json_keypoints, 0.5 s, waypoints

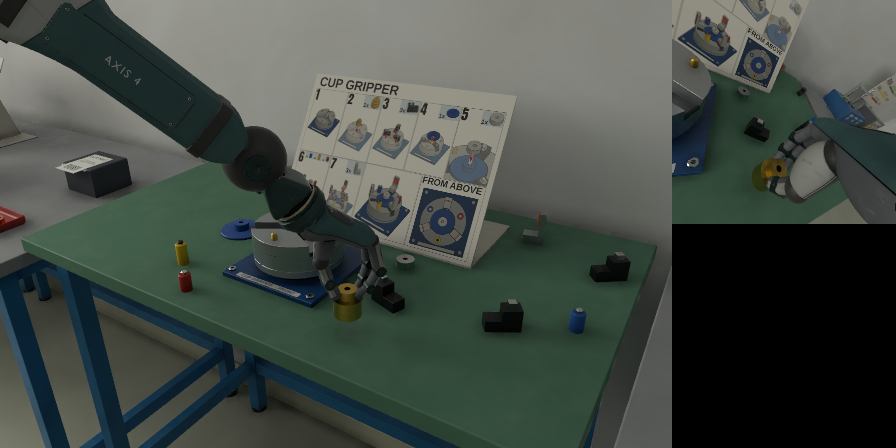R 698 10 75, 0 0 -100, 100 -1 0, 18, tips 15 29 124, 24 64 125, 6 61 125. Base. Camera 524 -651 505, 21 88 -43, 97 -25 -3
{"arm": {"points": [698.6, 10.3, 194.8, 678.9, 10.5, 74.9, 717.3, 10.2, 74.7], "thumb": [14.8, 29.4, 124.0], "index": [24.0, 64.2, 125.3], "middle": [6.5, 61.5, 124.7]}, "base": [0.0, 0.0, 0.000]}

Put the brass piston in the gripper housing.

{"arm": {"points": [681.3, 130.9, 272.4, 670.0, 128.6, 152.5, 692.2, 132.7, 152.4], "thumb": [17.8, 53.4, 115.5], "index": [22.1, 50.9, 121.2], "middle": [5.3, 51.1, 120.5]}}
